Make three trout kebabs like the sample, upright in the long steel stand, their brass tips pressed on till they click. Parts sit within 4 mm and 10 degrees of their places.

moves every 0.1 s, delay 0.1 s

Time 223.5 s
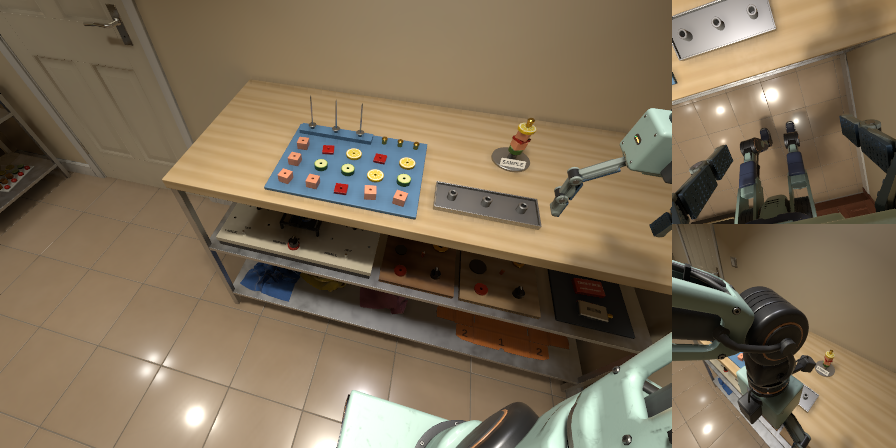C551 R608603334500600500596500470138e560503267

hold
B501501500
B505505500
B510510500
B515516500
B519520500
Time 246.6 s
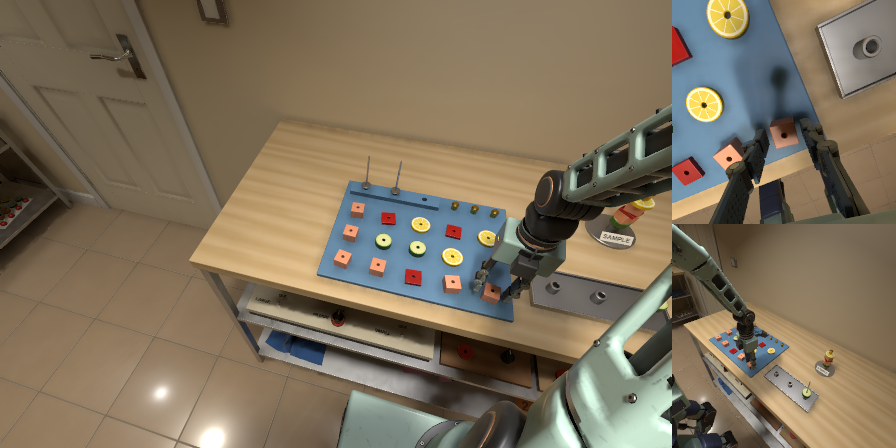C551 R582654330500600500590500457046e568511283

hold
hold
hold
hold
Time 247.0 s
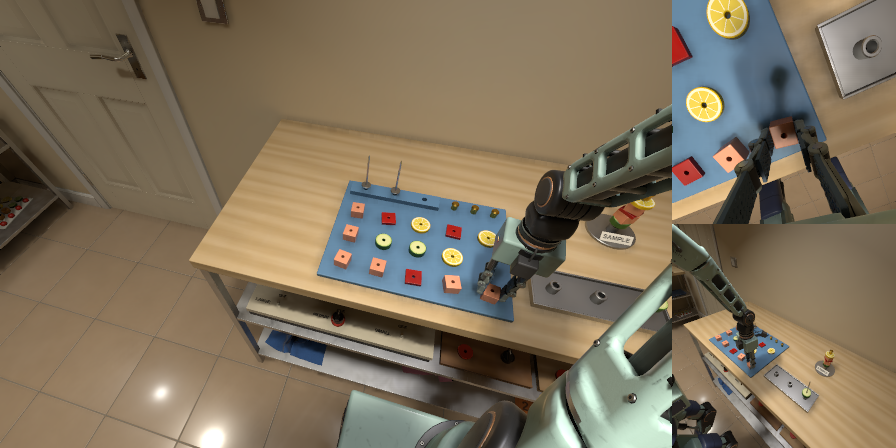C551 R582654330500600500590500457030e568511283

hold
R503494500
R508485500
R519478499
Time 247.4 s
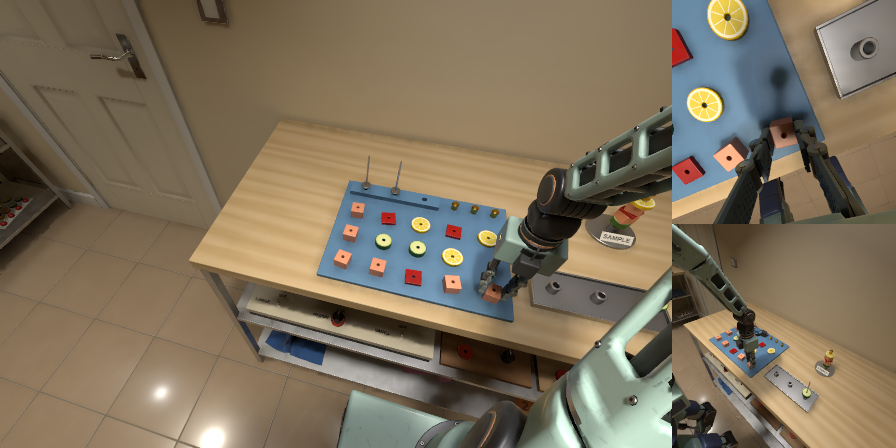C551 R583652330500600500590500457030e568511282

R533476498500499500500
R544477498500498500500
R549479498500497500500
R550480498500497500500
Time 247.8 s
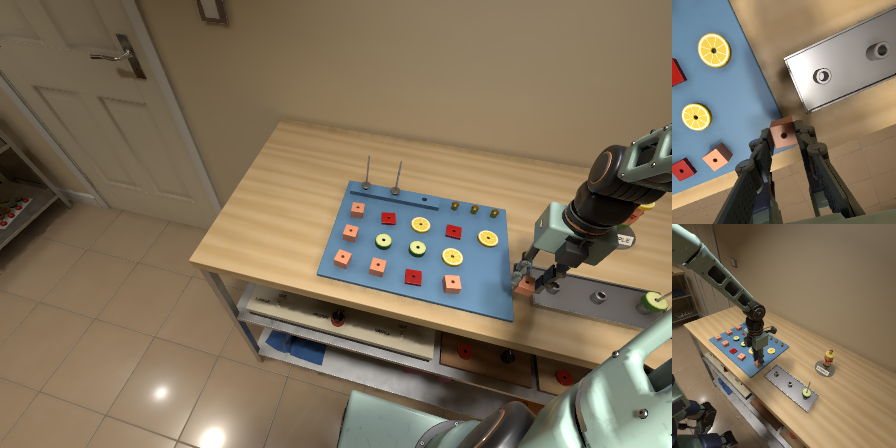C551 R598642329500600500591500459030e569509276

R549481497500497500500
R549481497500497500500
R548480498500497500500
R548480498500497499500e519508494
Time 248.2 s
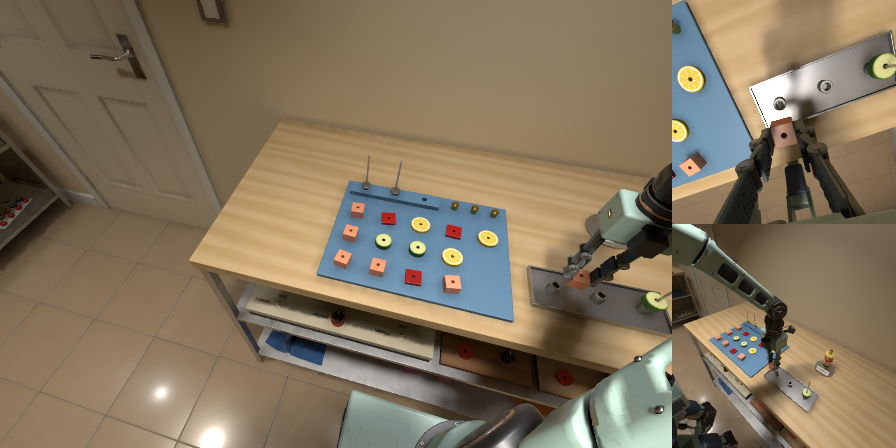C551 R621632328499600500593501464030e577511272

R548481498500496499500e520509495
R549481497500496499500
R549481498500497500500
R549483498500497500500
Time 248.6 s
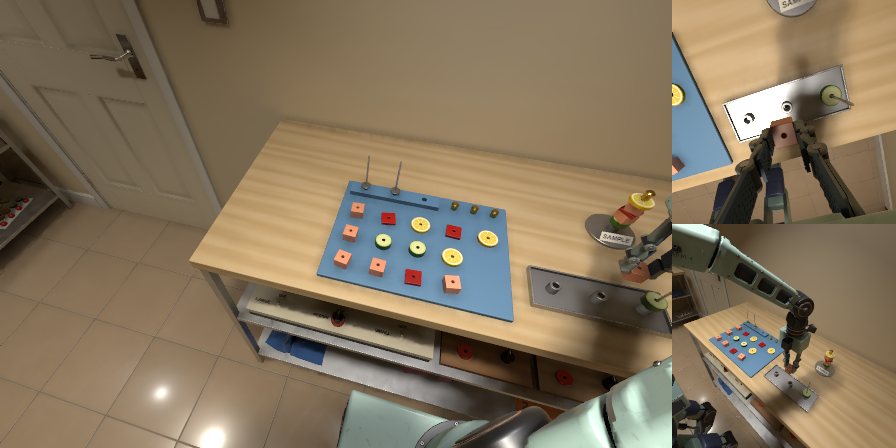C551 R640625326499600500595501468030e584515271

R549486498500497499500
R542490498500497499500
R531494498
R519498499501499499500
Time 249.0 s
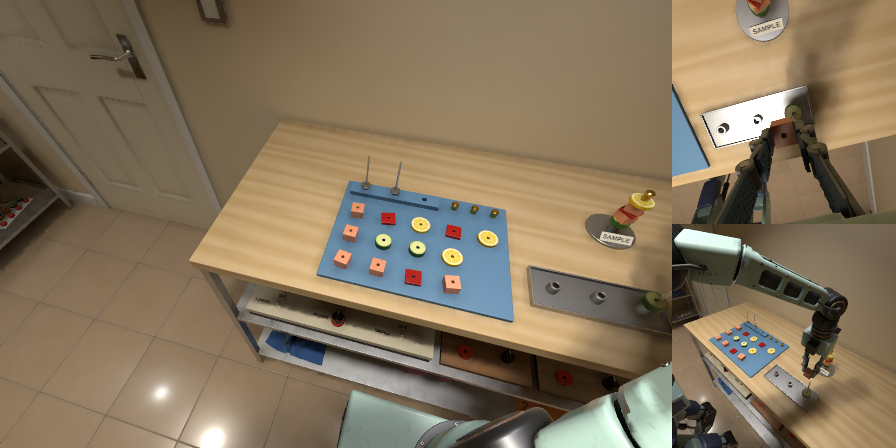C551 R659619325499600500596501473030e594522272

hold
hold
hold
hold
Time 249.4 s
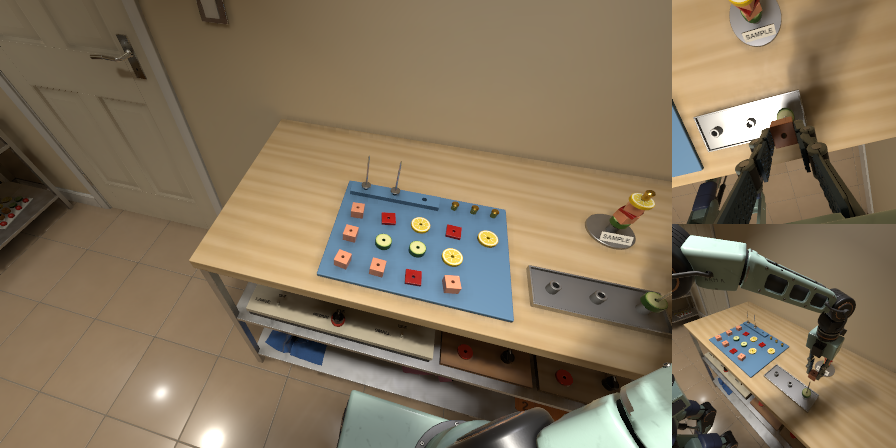C551 R662619325500600501596501473030e597524272

R499502495
R497505491
R497506491
R499507494
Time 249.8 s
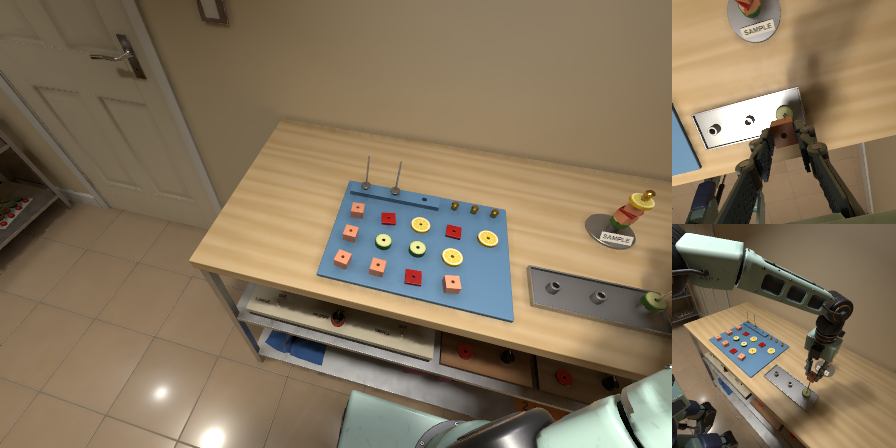C551 R662620323500600501596500473030e596524271

R500509497
R500511499
R500515500
R500519500
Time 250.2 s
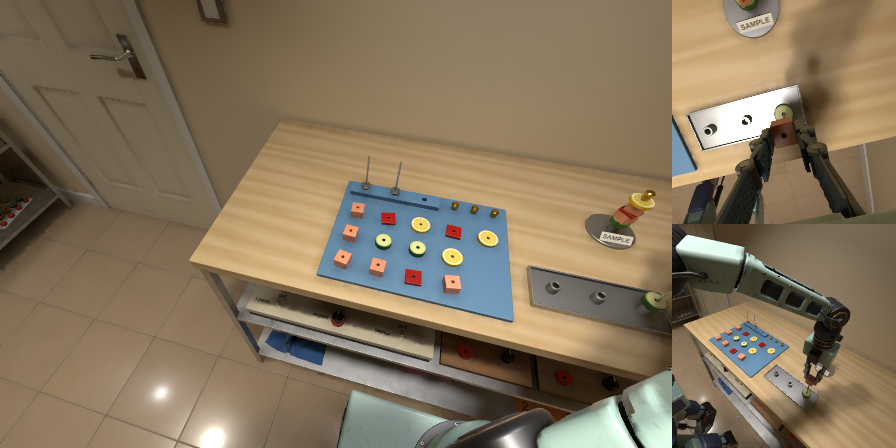C551 R662626322500600501596500473030e597524271

R500525500
R500528500
R500529500
R500527500
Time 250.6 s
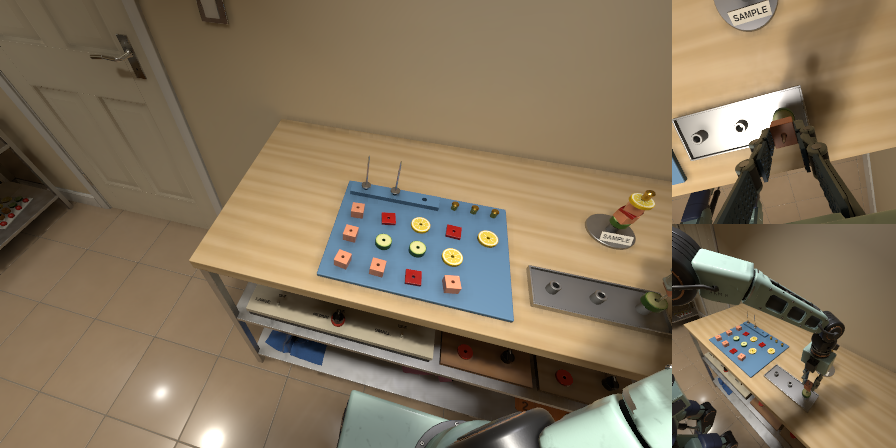C551 R661637322500600501596501473030e600528273

R500521500
R500514500
R500506500
hold
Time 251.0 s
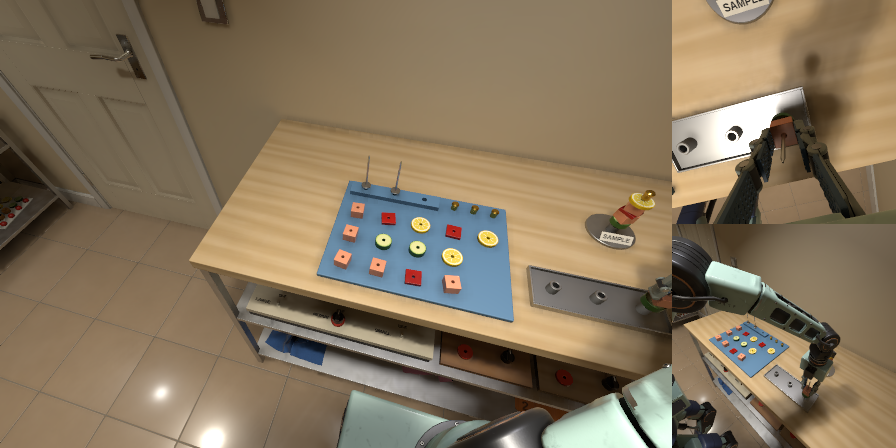C551 R662644322500600501596500473030e602530274

hold
R500500500500500500520
hold
hold
hold
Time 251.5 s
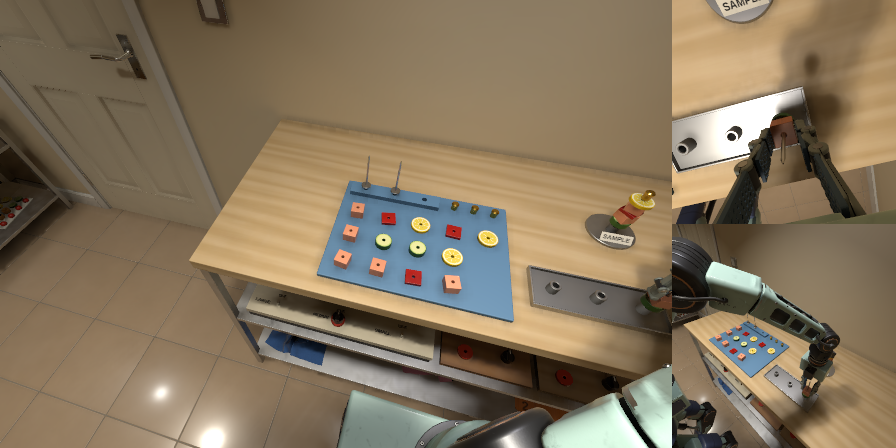C551 R662644322500600501596500473042e602530274

hold
hold
R500498500
R500488500
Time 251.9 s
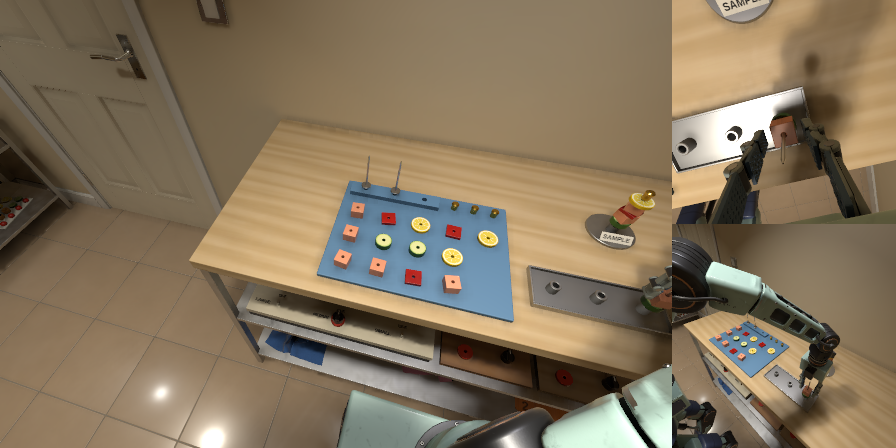C551 R662644322500600501596500473050e602530274

R499475500e494492494
R498461501e490487492
R495455503
R481464511
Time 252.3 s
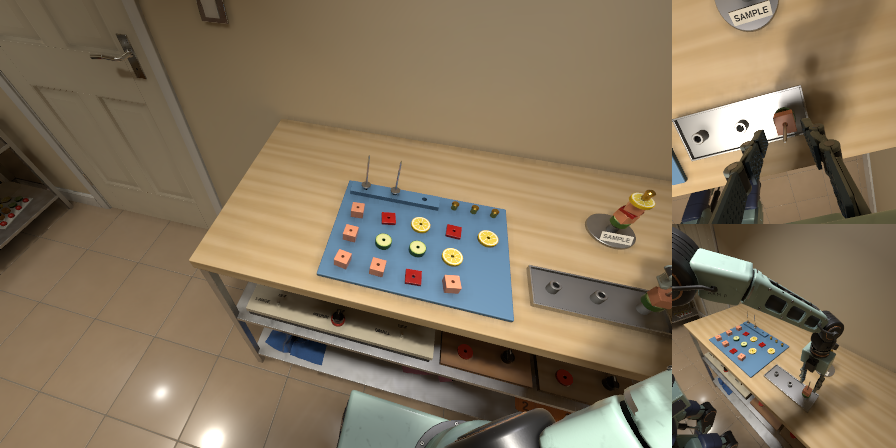C551 R661631322500600501596500473050e599527272

R466480519
R458497524499501500500
R456507525
R456513525
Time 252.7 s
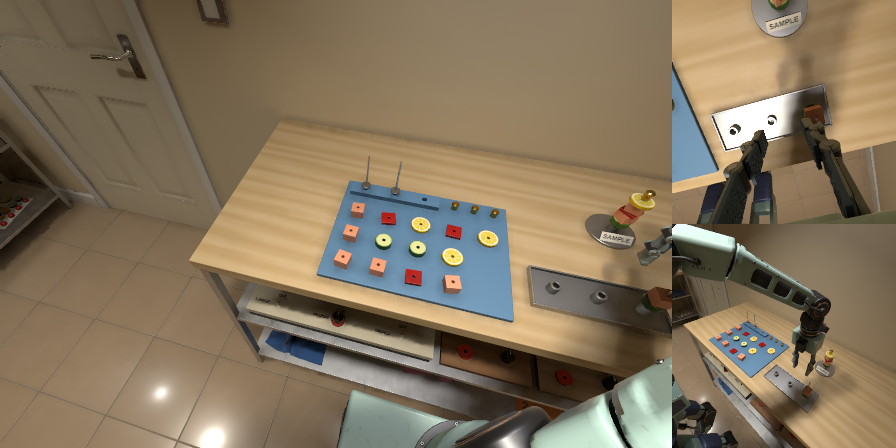C551 R647625330500600500596500472050e590520273

R456515525
R455516525500501501500
R456515525
R457515524
